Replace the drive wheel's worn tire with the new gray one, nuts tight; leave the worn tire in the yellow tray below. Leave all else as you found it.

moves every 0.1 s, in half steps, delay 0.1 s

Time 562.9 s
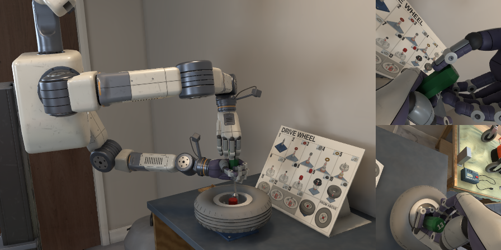C513 R528609617499594534502534406026t515527624i521568626m504567625r487562622l473564609e500538550 L536623604547503412412495452010t515493625i519468583m506467582r491470579l482468571e415620663

Rt504520494
Rt502510497i499493498m500497499
R502500500502496500500t499500500i500499500m500500501
R502500500502482500500t499498500i500502500m500502500r500502500l500502500
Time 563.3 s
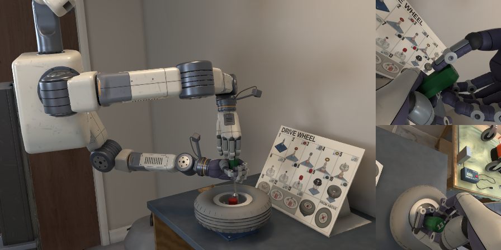C513 R528609617499594534502534406026t515526624i521569626m504567625r487562622l473564609e500538550 L536623604547503412412495452010t515493625i519468583m506467582r491470579l482468571e415620663

R502500500502462500500t500496500i500504500m500505500r500505500l500505500
R504500501500434500500t500494500i500506500m500507500r500511500l500511500e501488488
R506500501500404500500t501495500m500505500r500511500l500511500
R505500503500388500500i500502500m500502500r500507500e501484471
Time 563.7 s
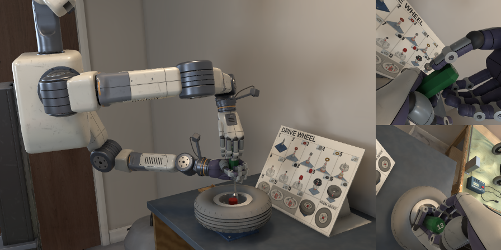C513 R529609617488594532533534412038t514521624i521574626m504573625r487570622l472572610e500537547 L536623604547503412412495452010t515493625i519468583m506467582r491470579l482468571e415620663

R503500503500380500500t501500500
R503500505500380500500i500499500
R503500505500380500500e500494467
R500500506500380500500
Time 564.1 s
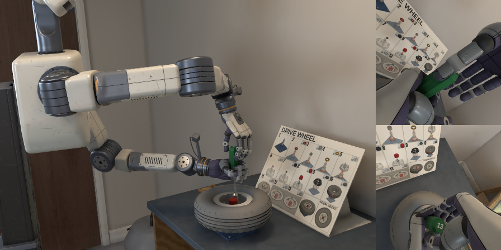C513 R529609617468594513587534464039t515520624i521574626m504574625r487574622l472577609e500535541 L536623604547503412412495452010t515493625i519468583m506467582r491470579l482468571e415620663

R499500506500380500500
R499502506500380500500e499510473
R497500505502380500500
R497498503502380500500
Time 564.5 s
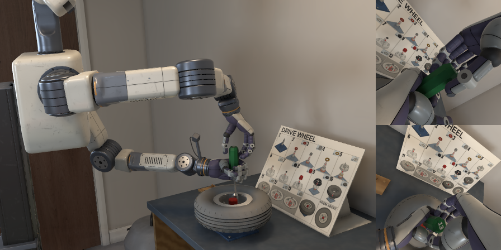C513 R528609617469594485584535541039t515520624i521574626m504574625r487574622l472577609e500537536 L536623604547503412412495453010t515493625i519468583m506467582r491470579l482468571e415621663

R495500503500380500500e501522496
R495502503500380498500
R495500503500380498500
R494502500500380500500
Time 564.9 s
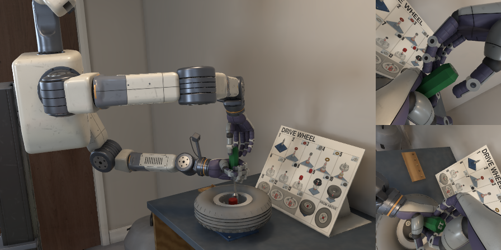C513 R528609617490594467527534590039t515520624i521574626m504574625r487574622l472577609e500542536 L536623604547503412412495452010t515493625i519468583m506467582r491470579l482468571e415620663

R494500499500380500500e500520525
R495500497500378500500
R495500497500380500500
R495500497500380500500e500508541
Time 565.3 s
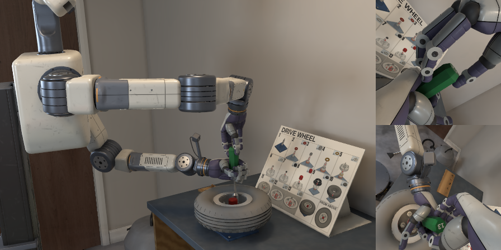C513 R528609617518594471451534580039t515520624i521574626m504574625r487574622l472577609e500546542 L536623604547503412412495452010t515493625i519468583m506467582r491470579l482468571e415620663

R497500495500380500500
R500500494500380500500
R498502493500378500500e498494532
R500500494500378500500
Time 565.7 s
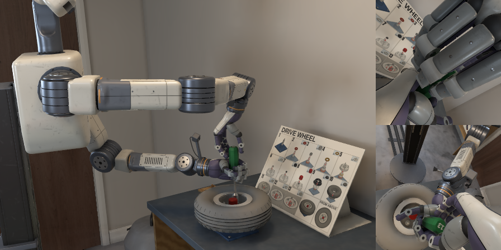C513 R528609617534594494408534517039t515520624i521574626m504574625r487574622l472577609e500547549 L536623604547503412412495452010t515493625i519468583m506467582r491470579l482468571e415620663

R503498495498382500500
R503500495500382500500e498490514
R505500495500382500500
R503500497500404500500
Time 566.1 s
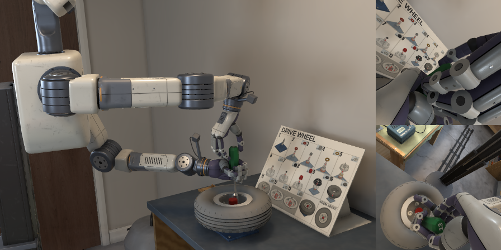C513 R528609617527594521425535443039t515520624i521574626m504574625r487574622l472577609e499544552 L536623604547503412412495452010t515493625i519468583m506467582r491470579l482468571e415619663

R500500498500450500500
R500500500500484500500
hold
hold
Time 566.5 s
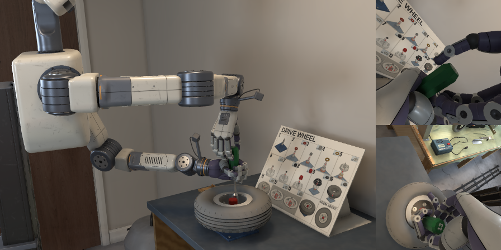C513 R528609617519594529448535422039t515520624i521574626m504574625r487574622l472577609e499544552 L536623604547503412412495452010t515493625i519468583m506467582r491470579l482468571e415619664

R500500500500506500500t500505500i500494500m500495500r500495500l500495500
R500500500500512500500l500491500
R500500500500528500500i500493500m500495500r500495500l500496500e501498504
R498500501500550500500t500504500i500498500m500495500r500495500l500496500
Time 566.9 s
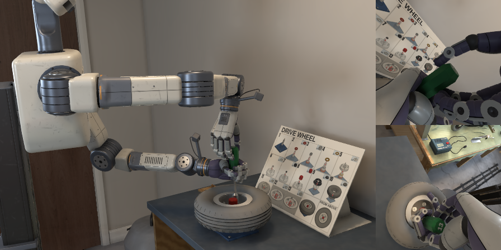C513 R528609617521594528444534425031t515524624i521569626m504570625r487570622l472570610e499544552 L536623604547503412412495452010t515493625i519468583m506467582r491470579l482468571e415620663

R497500503500580500500t500508498i499494498m500498499r500494500l500495500
R497500505500604500500t503526492i499485495m500495498e500510494
R499500506500616500500t505539483i499477492m501491496
R499500506500620500500t505539482i499476491m501490496
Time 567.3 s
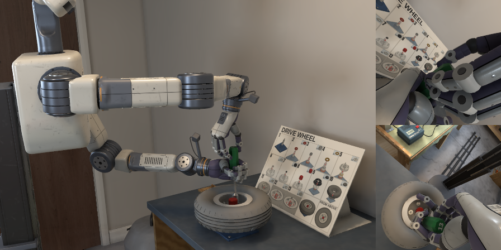C513 R528609617532594511412534468026t515527624i521568625m504568625r487564622l472565610e499546551 L536623604547503412412495452010t515493625i519468583m506467582r491470579l482468571e415620663

R500500506500622500500t505538483i498474491m501487496r500498500l500498500e503506474
R503500505500622498500t506535484i498475491
R505500505500620498500t506532487i499478493m500488496e504494462
R506500501500620498500t505526490i499480494m501491497
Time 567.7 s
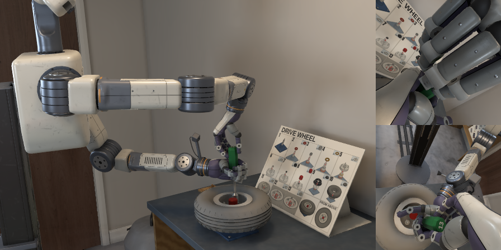C513 R528609617529594483417534545025t515529623i521569626m504568625r487562622l472563610e500547545 L536623604547503412412495452010t515493625i519468583m506467582r491470579l482468571e415620663

R508500502500618498500t503522493i499483495
R508500500499620498500t503518494i499484496m501492497e500482459
R506500500499622498500t502516495i499486496e499474463
R506500500499622498500t502515496i498487497m500493498
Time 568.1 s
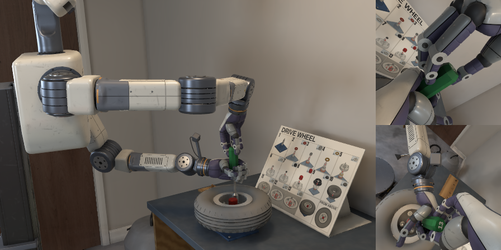C513 R528609617508594467477534591026t515528624i522569626m504568625r487562622l472563610e500544538 L536623604547503412412495453010t515493625i519468583m506467582r491470579l482468571e415620663

R506500500498622500500i498486496m500494498e497468479
R505500497498620500500t503518495i499485496m500493498
R505500495498620500500t502514496i500488497m501496498
R503500495500620500500t503516496i499487497m501495499
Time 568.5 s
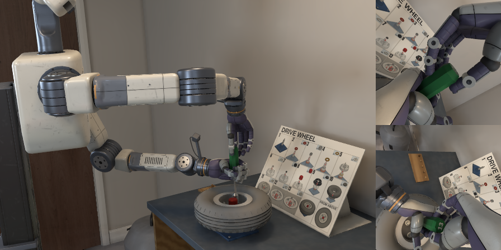C513 R529609617481594472553534578026t515527624i521568626m503567625r487562622l472563610e500539535 L536623604547503412412495452010t515493625i519468583m506467582r491470579l482468571e415620663

R503500495500620500500e500478515
R501500494500622500500t503518495i499486496m500494498
R500500494498622501500m500495498e500482531
R499500496500620502500
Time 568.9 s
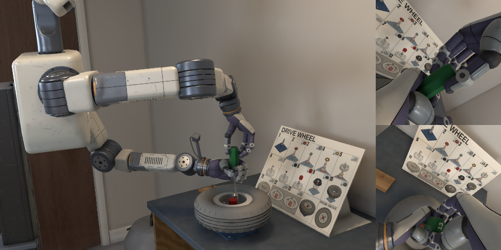C513 R529609617466594496593534513026t516526624i521568626m504567625r487562622l472563610e500535538 L536623604547503412412495453010t515493625i519468583m506467582r491470579l482468571e415620663

R499500496500620502500t502521494i499485496m501495498
R497500495500620502500t502522493m501494498e500502539
R495500495500620502500t503524492i499483495
R495500497500620500500e499508537
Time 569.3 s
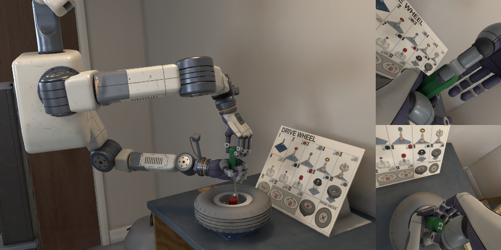C513 R529609617474594522572534440026t515527624i522568626m504567625r487562622l472563610e500535545 L536623604547503412412495452010t515493625i519468583m506467582r491470579l482468571e415620663

R492500500500620500500
R494500500500612502500i498484495e498512532
R496500501501574502500t503522493
R500500500502532500500t503521494
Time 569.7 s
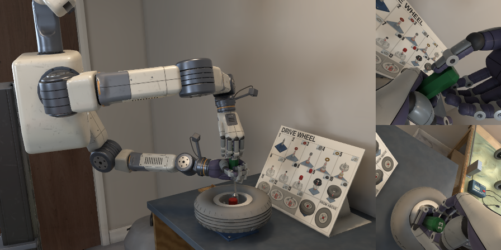C513 R528609617497594533508533406025t515527624i522568626m504567625r487562622l472563610e499537550 L536623604547503412412495453010t515493625i519468583m506467582r491470579l482468571e415620663

R500500500t502514496i499488497m500495498
Rt502513496m500496498
Rt502513497i499489497
Rt501507499i500494499m500498500
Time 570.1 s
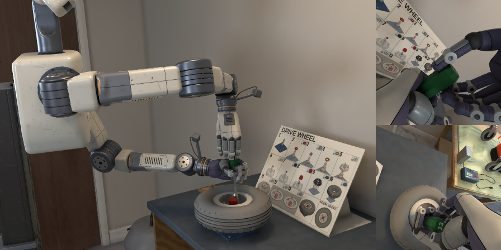C513 R528609617500594534502534406026t515526624i521568626m504567625r487562622l472563610e499537551 L536623604547503412412495452010t515493625i519468583m506467582r491470579l482468571e415620663

R502500500502496500500t500501500i501500500m500500501
R502500500500482500500t500499500i500502500m500503500r500502500l500502500
R502500500500462500500t500497500i500504500m500505500r500505500l500505500
R504500501500432500500t500494500i499506500m500507500r500511500l500513500
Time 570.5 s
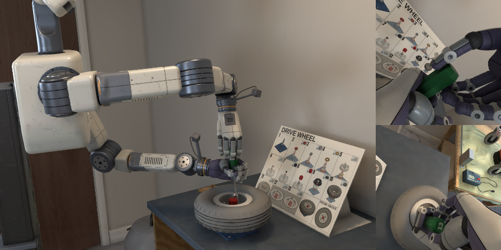C513 R529609617495594534514534407031t515524624i522571626m504570625r487564622l472565610e500537550 L536623604547503412412495452010t515493625i519468583m506467582r491470579l482468571e415620663

R506500501500402500500m500504500r500511500e501488471
R505500503500380500500t500497500i500502500r500507500
R503500503500372500500e501486463
R503500505500372500500i500499499
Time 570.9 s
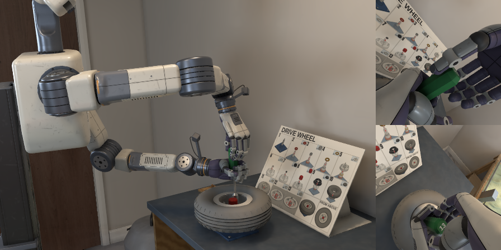C513 R529609617473594521574534443040t515519624i521575626m504574625r487574622l472576610e500535544 L536623604547503412412495452010t515493625i519468583m506467582r491470579l482468571e415620663

R503498505500374500500e500498461
R500500506500374500500
R498500508500372500500t500501500e499506471
R497500505500374500500e500510477
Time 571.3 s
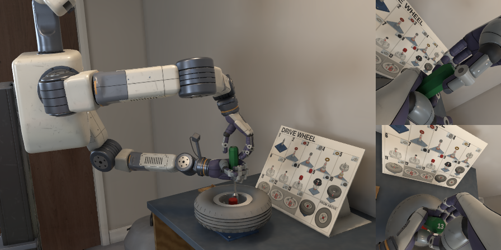C513 R528609617466594492592534520039t515519624i521574625m504574625r487574622l472576610e500536537 L536623604547503412412495452010t515493625i519468583m506467582r491470579l482468571e415620663

R497500505500374500500
R495500503500378500500
R495502503500378500500e499526498
R496500501502378500500
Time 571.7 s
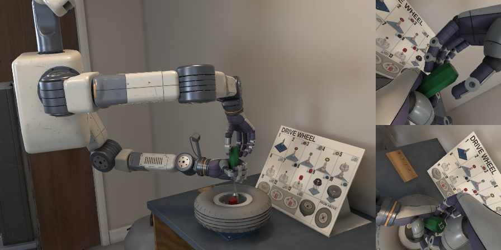C513 R528609617484594469545535582039t515520624i521574625m504574625r487574622l472576610e500540535 L536623604547503412412495452010t515493625i519468583m506467582r491470579l482468571e415620663

R493500502502378500500
R494500500500378500500e501522527
R494500499500374500500
R495500497500372500500
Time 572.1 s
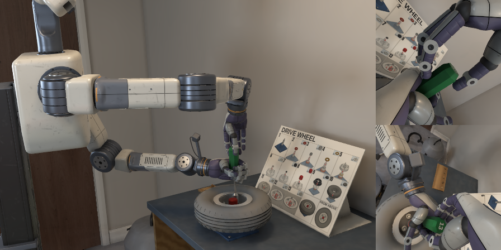C513 R528609617512594468467534588039t515520624i521574625m504574625r487574622l472576610e500545539 L536623604547503412412495452010t515493625i519468583m506467582r491470579l482468571e415620663

R495502495500372500500e498510539
R497500495500370500500
R498500493500370500500
R497500495500372500500e498496539
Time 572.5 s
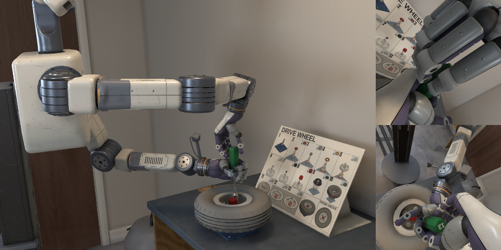C513 R528609617532594489411534529039t515520624i521574625m504574625r487574622l472576610e500547547 L536623604547503412412495452010t515493625i519468583m506467582r491470579l482468571e415620663

R501500494500374500500
R503498495500386500500
R501502496500430500500
hold
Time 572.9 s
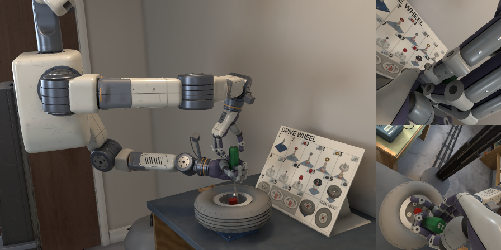C513 R528609617531594514414534462039t515520624i521574625m504574625r487574622l472576610e499546551 L536623604547503412412495452010t515493625i519468583m506467582r491470579l482468571e415620663

hold
hold
R500500502500504500500t500502500i500499500m500498500r500497500l500499500
R500500502500510500500t500505500i500491500m500495500r500495500l500491500
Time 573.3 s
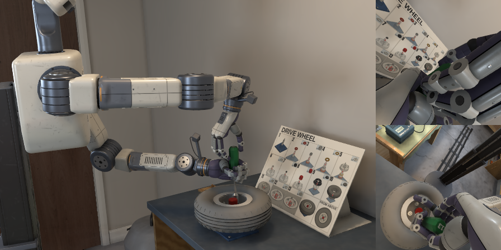C513 R528609617531594514414534462038t515520624i521574625m504573625r487574622l472576610e499546551 L536623604547503412412495452010t515493625i519468583m506467582r491470579l482468571e415620663

R500500502500528500500r500495500e500498498
R500500502500550500500t500504500i500496500m500495500r500495500l501496500
R499500504500584500500t500501500i500501500m501500500r500494500l501497500
R499500506500610500500t502518496i499492498m501497499e502504476
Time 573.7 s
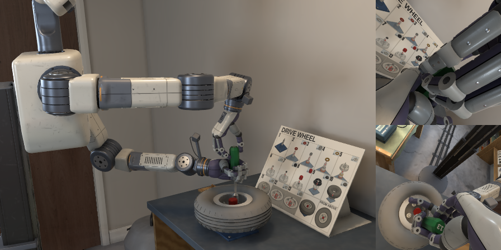C513 R528609617534594503406534493030t514523625i521569625m504568625r487566622l473568610e499547550 L536623604547503412412495453010t515493625i519468583m506467582r491470579l482468571e415620663

R501500504500622500500t504534487i499482494m501493497
R503498505500626500500t506543479i499474490m500488495e502494459
R505500505500628500500t506539481i499474491
R507500504500628498500t506538482i499473491m500485495r500498500l500498500
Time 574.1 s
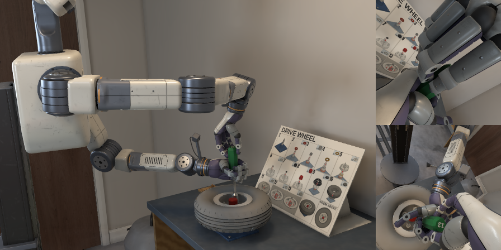C513 R528609617523594475434534567025t514529623i522569625m504569625r487564622l473567610e500546544 L536623604547503412412494453010t515493625i519468583m506467582r491470579l482468571e415620663

R508500502500628498500t505534484i498475491m501486495e501478457
R509500498499628498500t505529488i498479493m501488496
R509500496498626500500t504525491i498481495m501489497
R507500498498624500500t504520493i499484495m501491497
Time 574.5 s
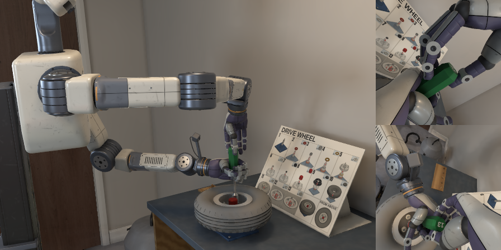C513 R528609617496594466509534594025t515529624i522569626m504568625r487562622l473565610e500542536 L536623604547503412412495452010t515493625i519468583m506467582r491470579l482468571e415620663

R505500495498624500500t503518494i498485496e500466492
R503500495498622500500t502515496i498486497m501493498
R503500495498624500500i498485496
R503500495498626500500t502514496i499486496m501495498e499474518
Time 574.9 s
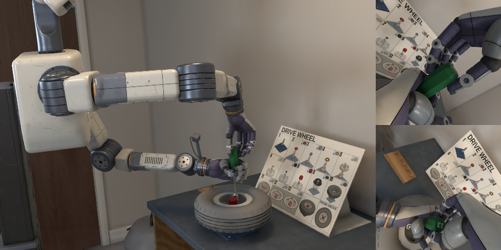C513 R529609617472594481577534555026t515527624i521568626m504567625r487562622l473565610e500537535 L536623604547503412412495453010t515493625i519468583m506467582r491470579l482468571e415620663

R501500494498628501500t502513497i499488497m500496499
R500500494500630502500t502513497i499489498
R499500496500626502500t502518495i499487497m500495499e501496537
R497500495500626502500t502516496i499488497m501496499
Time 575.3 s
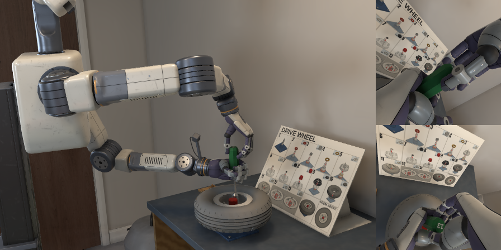C513 R529609617467594510591534475026t515526624i521568626m503567625r487562622l473565610e500534540 L536623604547503412412495453010t515493625i519468583m506467582r491470579l482468571e415620663

R495500495500628502500t502517495i499487496e500502541
R495500497500628502500t502518495m501495498
R494500499500628502500
R494500500500624500500e498516532
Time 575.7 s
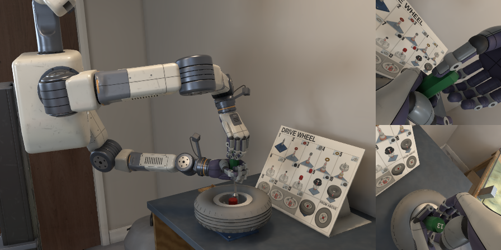C513 R529609617486594531537534414026t515527624i522568625m504567625r487562622l473565610e500536548 L536623604547503412412495452010t515493625i519468583m506467582r491470579l482468571e415620663

R496500501500586500500
R498500500500540500500t503517495
Rt503513497i499490498m500496499
R500498500502502500500t503514496i499489497
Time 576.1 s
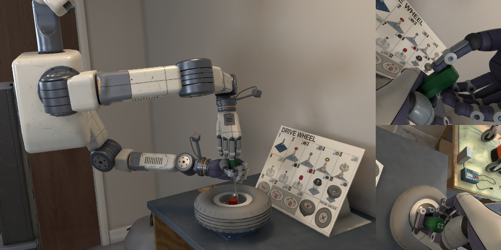C513 R528609617500594533502533406026t514527624i522568625m504567625r487562622l473565610e499537551 L536623604547503412412495452010t515493625i519468583m506467582r491470579l482468571e415620663

Rt504517495i499488496
Rt504518495i499486496m501495498
Rt504520494i499485496m501494498
Rt504521493
hold
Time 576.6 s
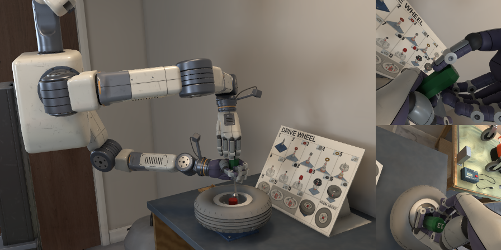C513 R528609617500594534502534406025t515527624i522568626m504567625r487562622l473565610e499537551 L536623604547503412412495452010t515493625i519468583m506467582r491470579l482468571e415620663

Ri498484495
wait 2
R500498502
Rt504519494i499485496
Le505498514
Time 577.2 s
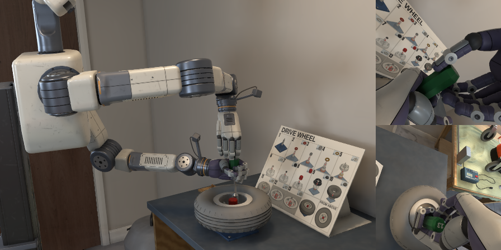C513 R528609617499594533502533406025t515527624i521568625m504567625r487562622l473565610e499537551 L536623604547503412412495452010t515493625i519468583m506467582r491470579l482468571e415620663

hold
Le506494516
hold
hold
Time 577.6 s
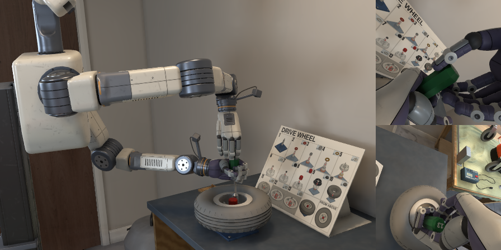C513 R528609617499594533502533406025t515527624i521568626m504567625r487562622l473565610e499537551 L536623604547503412412495452010t515493625i519468583m506467582r491470579l482468571e416619666

Le505496512
hold
hold
Rt503518495 Le505496512
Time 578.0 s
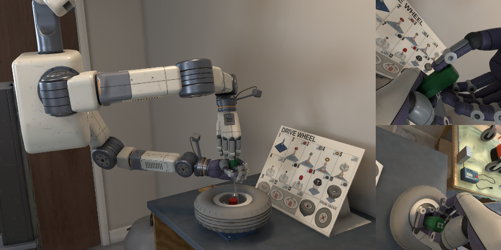C513 R528609617500594533502533406025t515527624i521568626m504567625r487562622l473565610e499537551 L536623604547503412412495452010t515493625i519468583m506467582r491470579l482468571e417618667

hold
hold
Le506494510
hold
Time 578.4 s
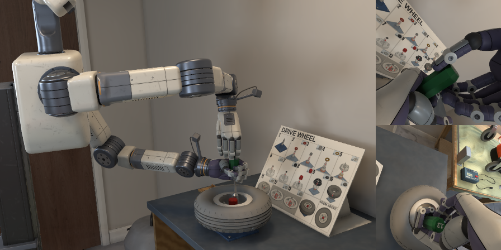C513 R528609617500594534502534406025t515527624i521568626m504567625r487562622l473565610e499537551 L536623604548503412412495452010t515493625i519468583m506467582r491470579l482468571e417618669

hold
Le509494515
L500500500500496500500
L507498506500476500500e493508478
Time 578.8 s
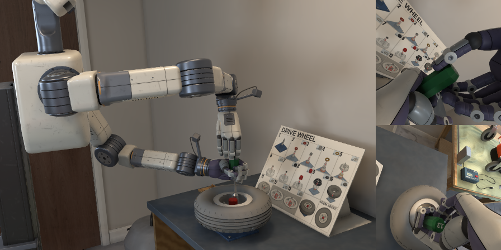C513 R528609617500594534502534406025t515527624i521568626m504567625r487562622l473565610e499537551 L536623604548504412412495452010t515493625i519468583m506467582r491470579l482468571e419617671

L514500508500454502500e474526425
L517498513500440500500e465532386
Rt502514496i499487496m501495498 L515500514500436500500e478522385
Rt502512497i499488497 L517498515500434500500e501504401
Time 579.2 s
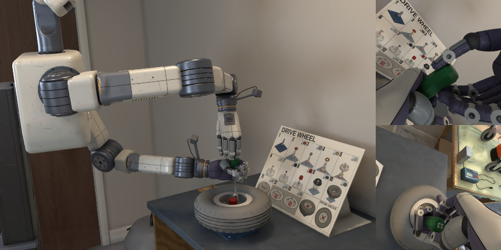C513 R528609617499594533502533406026t515527624i521568626m504567625r487562622l473565610e499537551 L540623607572504431431495428010t515493625i519468583m506467582r491470579l482468571e414622654

Rt502514496i499487496 L515494512498448500500e507496415
Rt502512497i499488497m500496498 L509496506498472500500e504496445
Rt502514496
Rt503516495i499487496m500495498
